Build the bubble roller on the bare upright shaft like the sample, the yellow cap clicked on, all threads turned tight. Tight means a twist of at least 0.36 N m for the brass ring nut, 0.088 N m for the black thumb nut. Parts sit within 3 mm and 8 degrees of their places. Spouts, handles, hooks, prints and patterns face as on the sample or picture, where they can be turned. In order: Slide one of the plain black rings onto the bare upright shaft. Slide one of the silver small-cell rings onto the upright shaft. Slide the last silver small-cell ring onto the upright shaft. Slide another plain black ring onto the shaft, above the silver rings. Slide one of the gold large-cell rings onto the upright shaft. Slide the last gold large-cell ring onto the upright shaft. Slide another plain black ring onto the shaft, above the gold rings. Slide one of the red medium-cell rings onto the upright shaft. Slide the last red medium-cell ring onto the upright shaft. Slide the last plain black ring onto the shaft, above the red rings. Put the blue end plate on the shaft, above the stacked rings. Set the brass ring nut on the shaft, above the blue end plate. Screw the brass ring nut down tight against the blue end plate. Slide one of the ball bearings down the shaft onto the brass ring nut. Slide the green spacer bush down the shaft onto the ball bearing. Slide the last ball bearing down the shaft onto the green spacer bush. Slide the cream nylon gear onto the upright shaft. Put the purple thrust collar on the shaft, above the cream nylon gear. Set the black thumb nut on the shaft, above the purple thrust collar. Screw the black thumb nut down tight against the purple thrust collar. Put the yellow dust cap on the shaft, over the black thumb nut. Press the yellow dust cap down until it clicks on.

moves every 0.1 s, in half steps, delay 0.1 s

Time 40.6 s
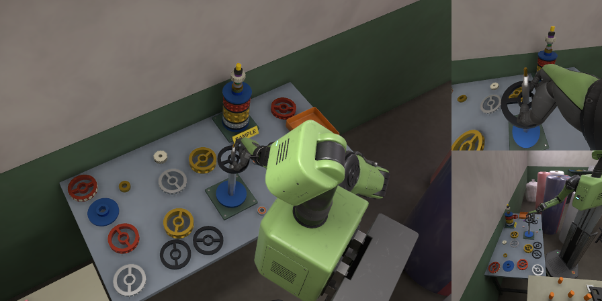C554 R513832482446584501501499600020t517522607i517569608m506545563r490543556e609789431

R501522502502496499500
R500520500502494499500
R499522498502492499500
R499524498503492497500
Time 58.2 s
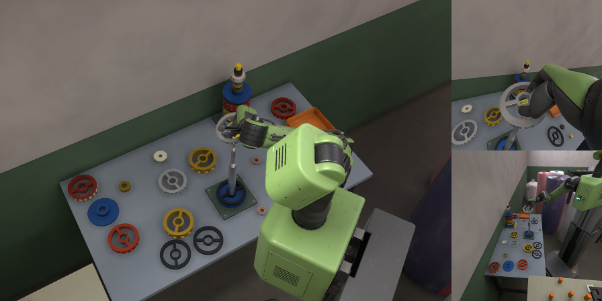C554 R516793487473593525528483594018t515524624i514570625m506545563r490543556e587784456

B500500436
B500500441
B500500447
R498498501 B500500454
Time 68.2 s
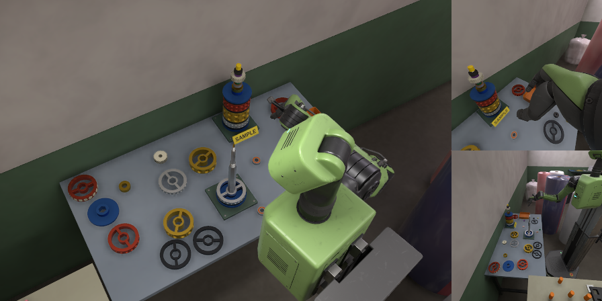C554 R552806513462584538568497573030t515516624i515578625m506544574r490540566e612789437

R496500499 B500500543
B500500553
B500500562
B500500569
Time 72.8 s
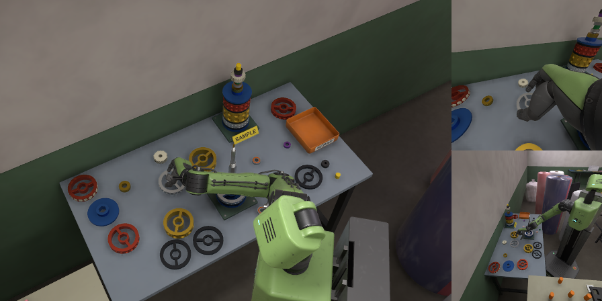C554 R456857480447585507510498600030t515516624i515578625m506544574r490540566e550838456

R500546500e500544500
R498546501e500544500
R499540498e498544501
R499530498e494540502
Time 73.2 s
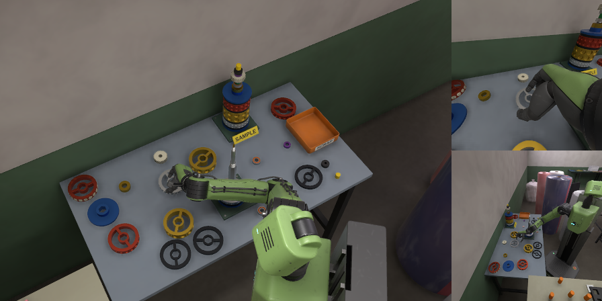C554 R456867480447585507510497600030t515516624i515578625m506544574r490540566e550848456

R500520500e496528501
R500512500e500514500
hold
hold
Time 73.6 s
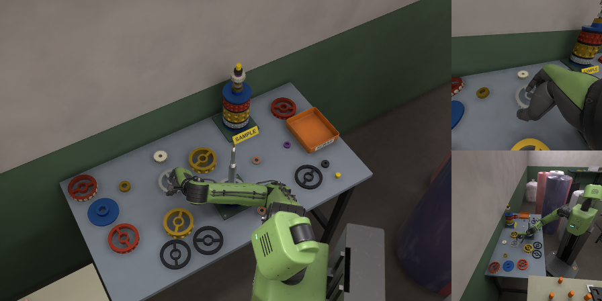C554 R456870480447584508510497599030t515516624i515578625m506544574r490540566e550854457

R503514509500502500500
R505528521497506499500
R508542531496508499500
R510550537496510499500
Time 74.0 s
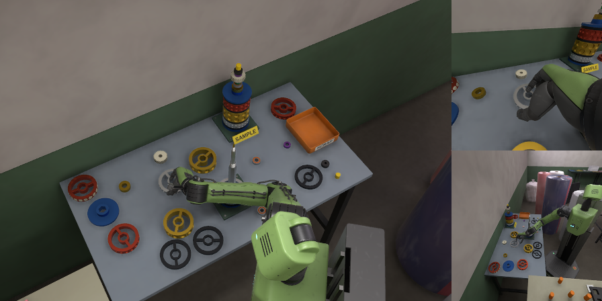C554 R457874483448585508513498599030t515516624i515578625m506544574r490540566e551854457

R507542534498508501500
R504528524498506501500
R503514514
R501504504
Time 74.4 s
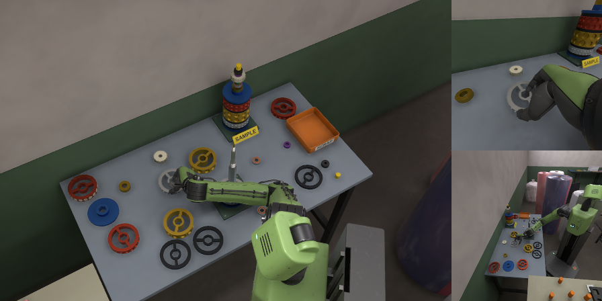C554 R458883490448585509518500598030t515516624i515578625m506544574r490540566e552854457

hold
hold
R499502522502504499500
R497506541502508499500
R496516546
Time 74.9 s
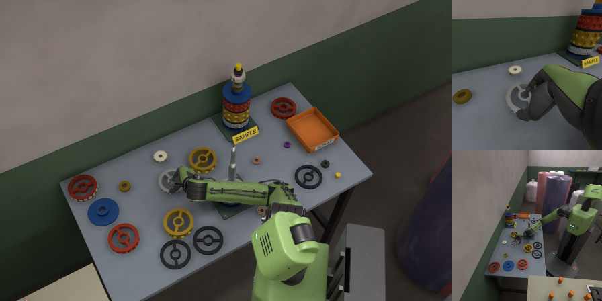C554 R458883492448585510519500598030t515516624i515578625m506544574r490540566e552853457

R498524539501504502500
R499528523498500501500
R501530508498496501500
R501526502500494500500
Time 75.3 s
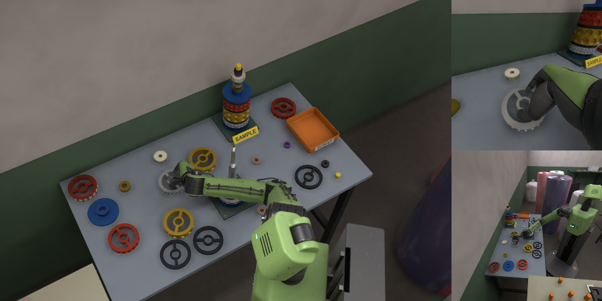C554 R457888500448585512522500598030t515516624i515578625m506544574r490540566e550853458

R503520501500494500500
R500512500500496500500
hold
hold
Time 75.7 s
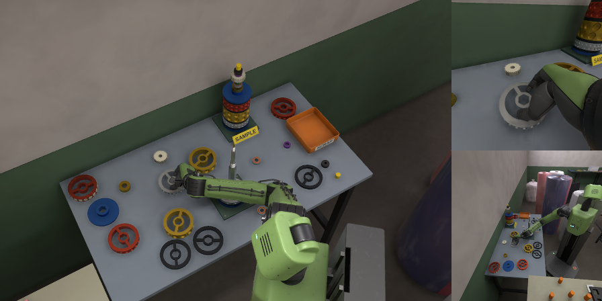C554 R458893500448585510518500598030t515516624i515578625m506544574r490540566e551854457

hold
Rt500509500i500492500
Rt500512500i500488500
Rt500511500i500488500
Rt500503499i500498499
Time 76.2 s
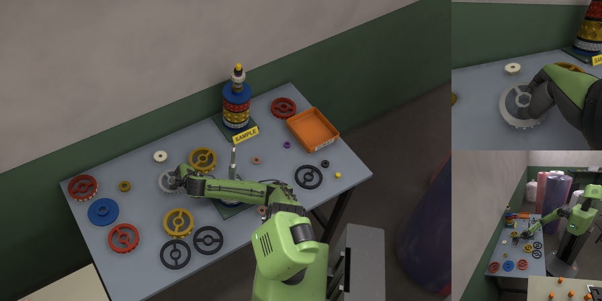C554 R457893500448585510518500598021t515522625i515572625m506544574r490540566e551854457

Rt501510497i502491497m500500497r500500497
Rt502517495i503484495
R499490498500502500500i502483496m500500497r500500497
R499474498500508500500t502519495i502481495m500500497r500500497
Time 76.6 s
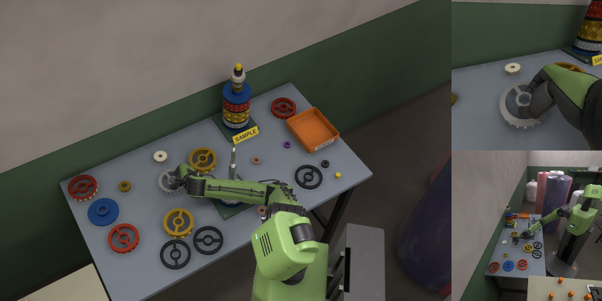C554 R457893500448585510518500598019t515523624i516571625m507544571r490540564e551854457

R502452493500512500500m500500497
R504432482502514499500m500500497r500500497
R508438468m500500497r500501497
R514466453502494499500
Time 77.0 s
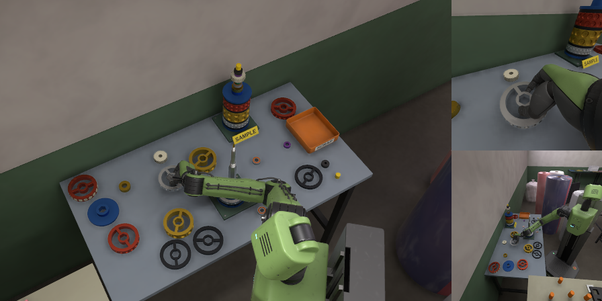C554 R458884498449585514526500597019t515524624i516571625m507544568r490541560e549852459

R513490458502490499500m500500497r500501498
R508496478
Rm500501498r500501498
hold
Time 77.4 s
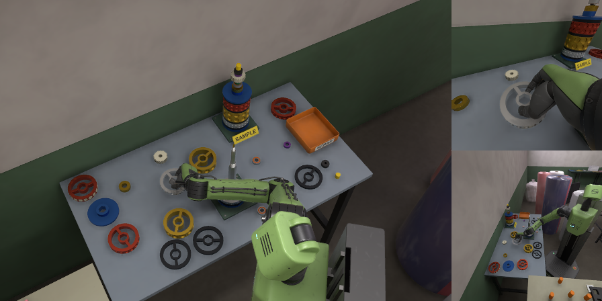C554 R460879491449585513523499597019t515524624i516571625m507544564r490542557e553852459

hold
hold
hold
R499496498
R499486498e502488499
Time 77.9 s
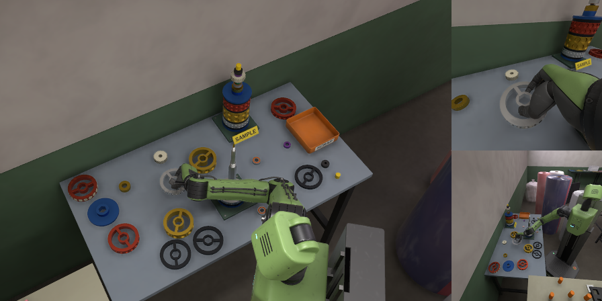C554 R460879491449585513523499597019t515524624i516571625m507545563r490543556e553852459

R500476500e502476499
R500468500e502466499
R502462499500500500500e502462499
R501454497e501458502
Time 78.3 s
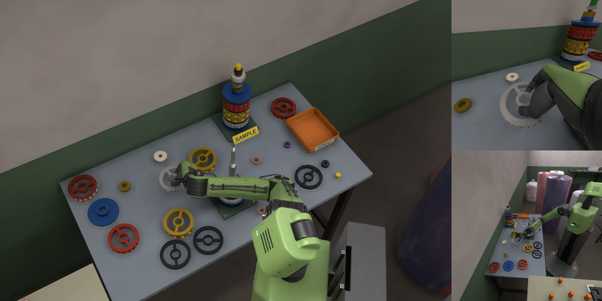C554 R460874491449585513523499597019t515524624i516571625m507545563r490543556e552848459

R501448497e499456503
R500446500e499454503
R500450500e501454502
R500452500e501456502
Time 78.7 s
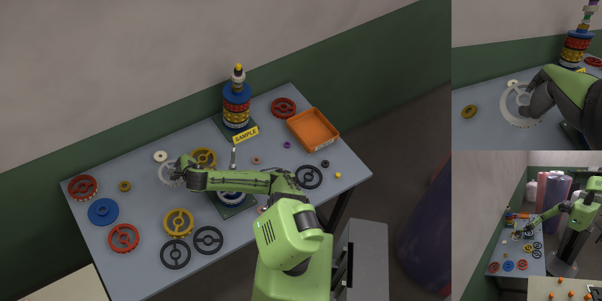C554 R460863491449585514523498597019t515524624i516571625m507545563r490543556e552838459

R500454500e501456502
R500452500e501456502
R502452499e501456502
R502454499e501456502
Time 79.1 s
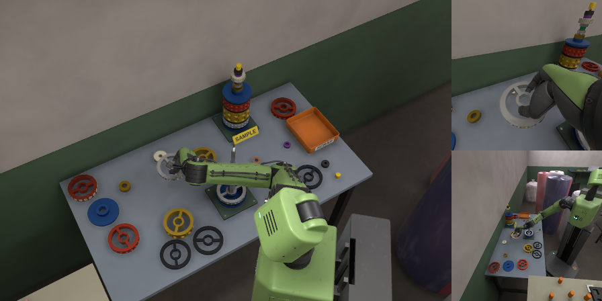C554 R460852491449585514523498597019t515524624i516571625m507545563r490543556e552828459

R502454499e501456502
R500454500e500456500
R500454500e500456500
R499452498e500456500
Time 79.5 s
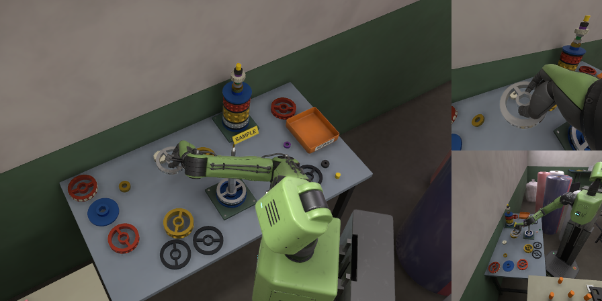C554 R460843491449585514523498597019t515524624i516571625m507545563r490543556e552818459

R501452497e501456502
R502454499e503456501
R500452500e501456502
R500454500e500456500
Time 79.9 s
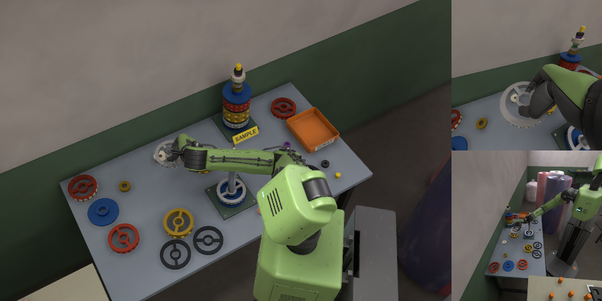C554 R460833491449585514523498597019t515524624i516571625m507545563r490543556e552808459

R500454500t504518495m500500499r500501500e501456502
R502454499e503456501
R501452497e501456502
R501454497e500456500
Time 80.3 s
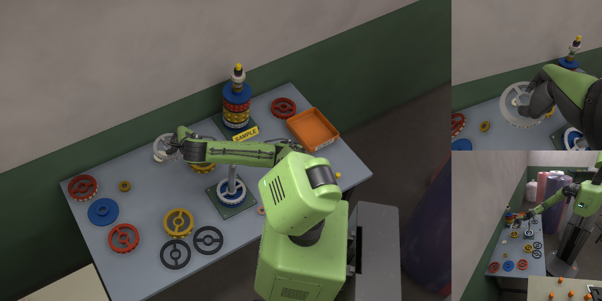C554 R460823491449585514523498597019t516524624i516571625m507545563r490543556e552798459

R500452500e501456502
R500454500e501456502
R500460500e502458499
R502470499e503462497
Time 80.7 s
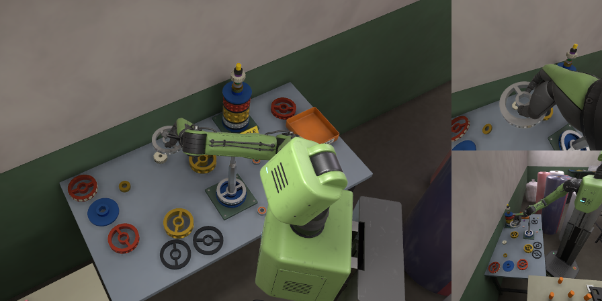C554 R460813491449585513523498597019t516524624i516571625m507545562r490543556e552788459

R501478497e504474499
R499486498e500488500
R499494498t501518496
hold
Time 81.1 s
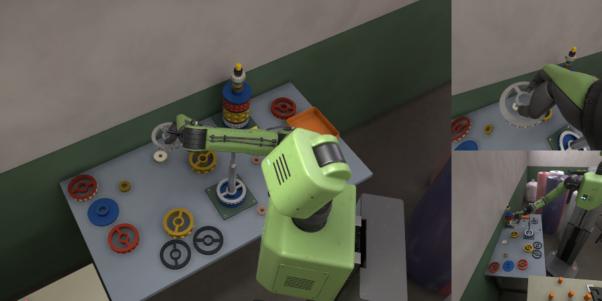C554 R460809491449585513523499597019t516524624i516571625m507545562r490543556e553782459

hold
hold
B500500497
B500500487
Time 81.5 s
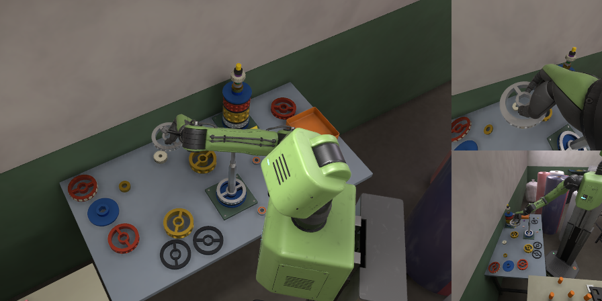C554 R460809491449585513523499597019t515523624i516571625m507545562r490543556e553782459

B500500470
R502498499 B500500453
R504498501 B500500441
B500500435
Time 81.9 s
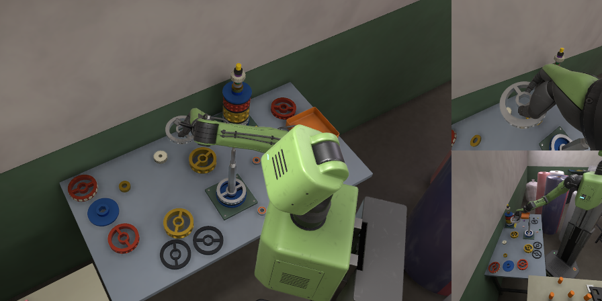C554 R475809500451585518533499594019t515523624i516570625m507545562r490543556e561782458

B500500434
B500500439
B500500449
B500500464
